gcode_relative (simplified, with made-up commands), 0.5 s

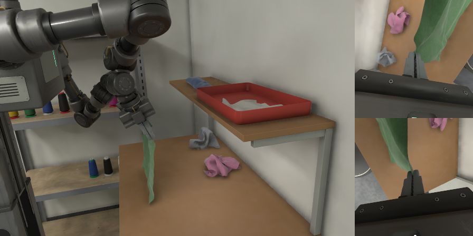R 435 -128 277, 38 8 -92, 93 -4 37, 2. L 438 120 274, 55 -17 -81, -83 -10 -54, 2. Base. Camera 358 -959 592, 20 93 -30, 97 -23 -7

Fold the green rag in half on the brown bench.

T1 G91 G1 X45.6 Y0.1 Z-35.1 A-1.1 B0.3 C-0.1 S0.0
T2 G91 G1 X45.6 Y-0.9 Z-35.0 A1.4 B3.5 C-0.8 S5.2
